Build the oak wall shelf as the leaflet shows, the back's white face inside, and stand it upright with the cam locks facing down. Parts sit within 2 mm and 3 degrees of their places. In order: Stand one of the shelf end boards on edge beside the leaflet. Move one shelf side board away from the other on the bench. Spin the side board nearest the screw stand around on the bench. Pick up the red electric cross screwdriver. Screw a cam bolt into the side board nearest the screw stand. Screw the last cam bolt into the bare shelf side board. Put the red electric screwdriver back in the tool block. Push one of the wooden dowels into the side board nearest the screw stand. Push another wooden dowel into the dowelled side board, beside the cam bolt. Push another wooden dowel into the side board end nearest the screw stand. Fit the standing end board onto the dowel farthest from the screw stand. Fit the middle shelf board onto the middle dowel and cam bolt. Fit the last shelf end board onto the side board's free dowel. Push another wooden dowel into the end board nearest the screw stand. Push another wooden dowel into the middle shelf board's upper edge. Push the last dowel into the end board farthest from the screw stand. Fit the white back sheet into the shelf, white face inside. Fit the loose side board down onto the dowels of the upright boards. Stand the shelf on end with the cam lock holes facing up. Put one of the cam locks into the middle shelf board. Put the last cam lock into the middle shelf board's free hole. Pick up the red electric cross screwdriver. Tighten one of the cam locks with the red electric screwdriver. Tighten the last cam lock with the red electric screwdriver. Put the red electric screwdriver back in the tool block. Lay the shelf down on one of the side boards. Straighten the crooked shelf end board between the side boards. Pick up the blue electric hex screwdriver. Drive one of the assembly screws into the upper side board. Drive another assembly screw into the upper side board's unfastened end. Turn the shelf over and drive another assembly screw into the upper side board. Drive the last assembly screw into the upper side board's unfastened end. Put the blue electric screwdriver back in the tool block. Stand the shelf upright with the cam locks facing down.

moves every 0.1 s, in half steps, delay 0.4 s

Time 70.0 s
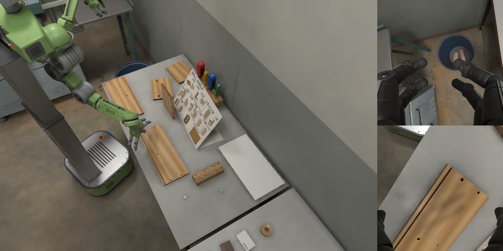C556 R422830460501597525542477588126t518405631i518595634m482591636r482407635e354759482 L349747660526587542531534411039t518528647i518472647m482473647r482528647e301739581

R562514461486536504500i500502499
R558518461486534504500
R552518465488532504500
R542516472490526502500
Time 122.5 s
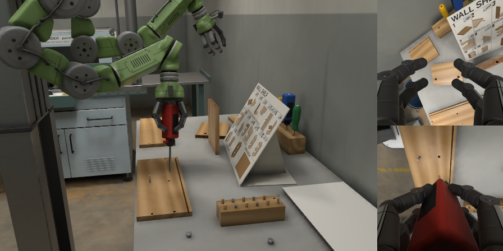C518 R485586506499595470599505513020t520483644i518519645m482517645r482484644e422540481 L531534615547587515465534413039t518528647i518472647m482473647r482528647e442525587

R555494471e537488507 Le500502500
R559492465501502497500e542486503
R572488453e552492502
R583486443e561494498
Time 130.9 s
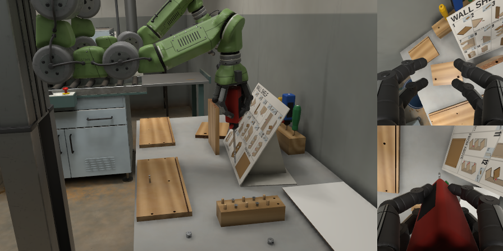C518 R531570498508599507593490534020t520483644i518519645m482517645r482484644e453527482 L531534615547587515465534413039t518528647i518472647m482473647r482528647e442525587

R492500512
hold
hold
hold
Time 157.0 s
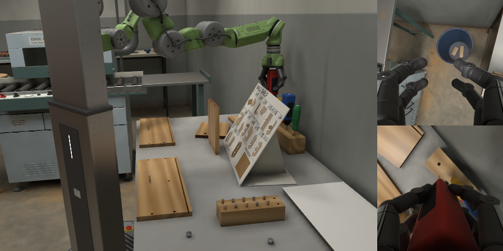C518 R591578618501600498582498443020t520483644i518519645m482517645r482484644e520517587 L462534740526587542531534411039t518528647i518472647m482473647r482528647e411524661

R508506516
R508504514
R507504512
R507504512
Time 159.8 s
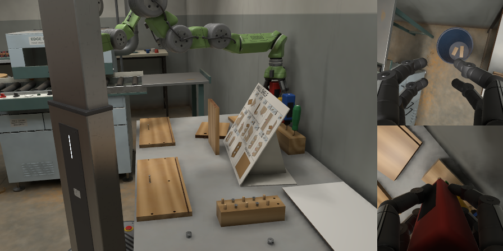C518 R596594624501600497582498443020t520483644i518519645m482517645r482484644e526520592 L462534740526587542531534411039t518528647i518472647m482473647r482528647e411524661

hold
hold
R496498500t499518492i501472487m501474487r501527486
Rt500499500i500499500m500499500r500501500
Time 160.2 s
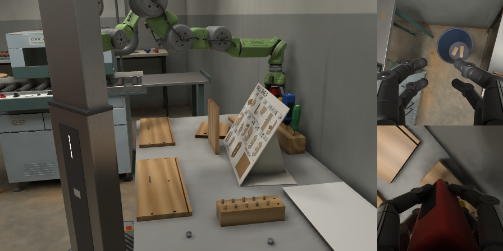C518 R596600624501600497582498443020t520483644i518519645m482517645r482484644e527522593 L462534740526587542531534411039t518528647i518472647m482473647r482528647e411524661

Ri500501500m500501500r500499500
Rt500499500i500501500m500501500r500499500
Rt500499500i500501500m500501500r500499500
Rt500498500i500501500m500501500r500498500
Rt499489501i500509500m500511501r500488501
Rt499485502i500513500m500515501r500484501
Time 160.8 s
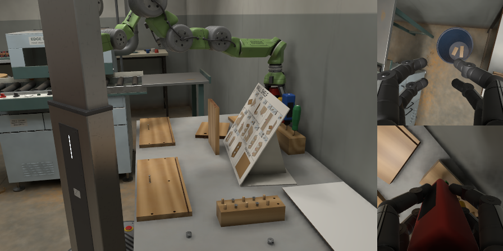C518 R596599624501600498582498443025t520481644i518522646m482519645r482482645e527522593 L461534740526587542531534411039t518528647i518472647m482473647r482528647e411524661

Rt499489501i500512500m500514500r500487501
Rt499496501i500505501m500506501r500495501
Ri500500501m500501501
hold
hold
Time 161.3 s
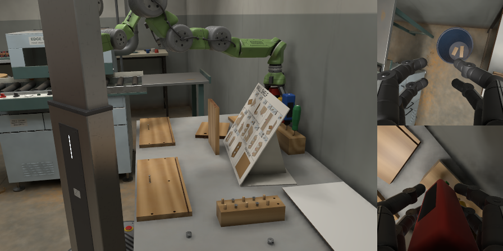C518 R596600625501600498582498443047t519468646i518531646m482531646r482470646e527522593 L461534740526587542531534411039t518528647i518472647m482473647r482528647e411524661

Rm500499500
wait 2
R497466499
R497434499e495484498
R497416499e496478500
R497414497e497476499
R496416489499500498500e496484495
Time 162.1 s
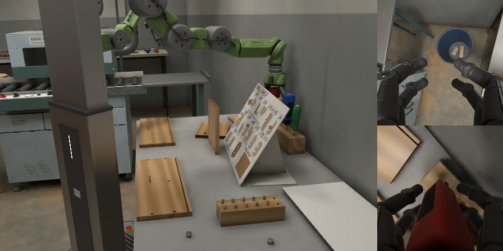C518 R596600625501600498582498443051t518467646i518533647m482533647r482467647e527522593 L461534740526587542531534411039t518528647i518472647m482473647r482528647e411524661

R495428474500498496500t500503500i500497500m500497500r500503500e489494487
R490440446501492491500t500508500i500491500m500491500r500508500e475512467
R488448417501488487500t500512500i500487500m500487500r500512500
R483454404501488487500t500512500i500487500m500487500r500512500
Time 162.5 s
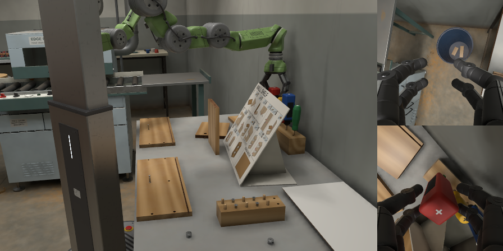C518 R596584624502600498582497444051t518467646i518533647m482533647r482467647e525518592 L461534740526587542531534411039t518528647i518472647m482473647r482528647e411524661

R484454406501488487500t500503500i500497499m500497499r500502500
R486464424500490489500t500511497i500483494m500483494r500516495
R489472442501492491500t500502500i500497500m500497500r500503500
R490474444499492492500t500503501i500498501m500498501r500503501
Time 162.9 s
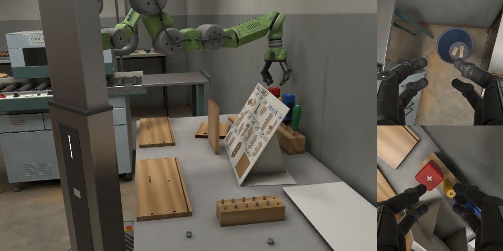C518 R595570614509600499585492448035t518474647i518526647m482526647r482474647e519521585 L462534740526587542531534411039t518528647i518472647m482473647r482528647e411524660

R488470434498492490500t500511496i500486494m500486494r500515494
R483464416499490487500t500501501i500501501m500501501r500500501
R478458403499490487500t500498501
R476458398499490487500r500492503
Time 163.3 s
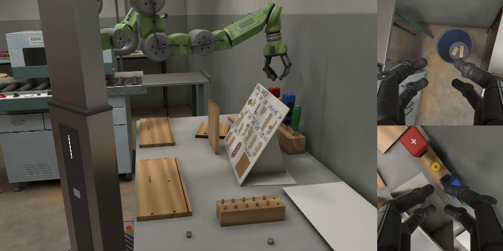C518 R592562597518598502587485454012t518485645i518512644m482513644r482486645e511525576 L461534740526587542531534411039t518528647i518472647m482473647r482528647e411524660

R476460396499490487500
R476466398498490488500t500499500e476510464
R475468400498492490500e481510467
R474472403496492491500
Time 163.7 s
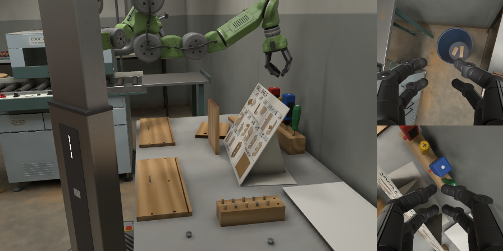C518 R590555581527596503589477460009t518487646i518512645m482512646r482488646e503527568 L462534740526587542531534411039t518528647i518472647m482473647r482528647e411524660

R475476407497494493500
R479486427498496494500
R483490444497498497500
R481494439497500497500
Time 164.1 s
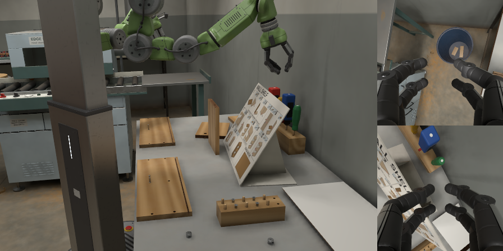C518 R585547559535593505589468467015t518485646i518515647m482515647r482484646e497529560 L461534740526587542531534411039t518528647i518472647m482473647r482528647e411524661

R477494428497500497500
R478498429
R479502439496500500500
R481510443494502502500
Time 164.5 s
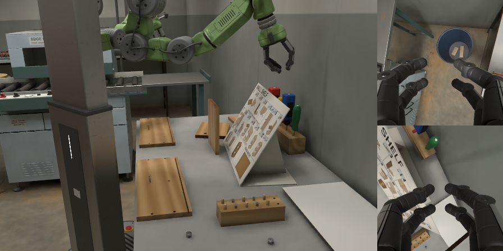C518 R581544542539592505588464471015t518485646i518515647m482515647r482484646e494529555 L461534740526587542531534411039t518528647i518472647m482473647r482528647e411524661

R479518439495504504500
R478524436493506505500
R476530436494506507500
R479530446494506507500
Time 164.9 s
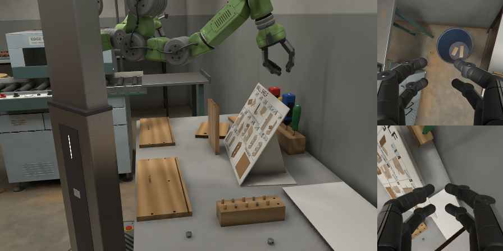C518 R577544528541591503588462472015t518485646i518515647m482515647r482484646e493529551 L461534740526587542531534411039t518528647i518472647m482473647r482528647e411524661

R482528453494506507500
R479538444493508509500
R471552430492512512500
R469562424490514514500
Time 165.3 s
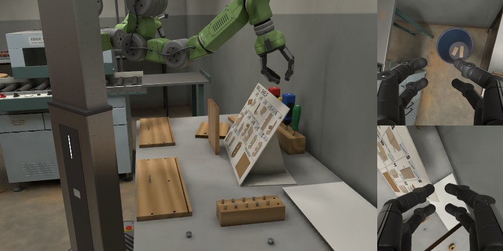C518 R573549514537593499588464470015t518485646i518515647m482515647r482484646e492531547 L461534740526587542531534411039t518528647i518472647m482473647r482528647e412524661

R470566426489514517500
R475556439490512514500
R480544454492510512500
R481542460492510512500
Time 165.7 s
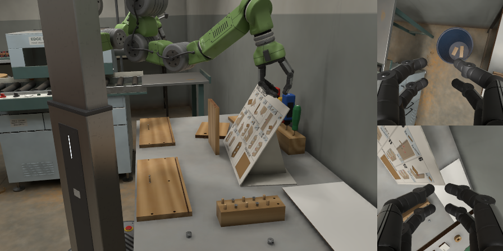C518 R568558502531595492589468467015t518485646i518515647m482515647r482484646e492534544 L461534740526587542531534411039t518528647i518472647m482473647r482528647e412524661

R481544460492510512500
R480550458492510512500
R477552457492510514500
R479546461494510513500
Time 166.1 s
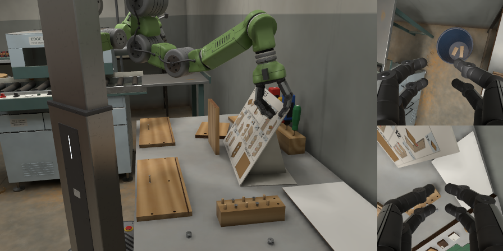C518 R563570488519597484589476460015t518485646i518515647m482515647r482484646e494538541 L462534740526587542531534411039t518528647i518472647m482473647r482528647e412524661

R483542466493510511500
R481556460490512514500
R475574450490514519500
R471582445489516521500
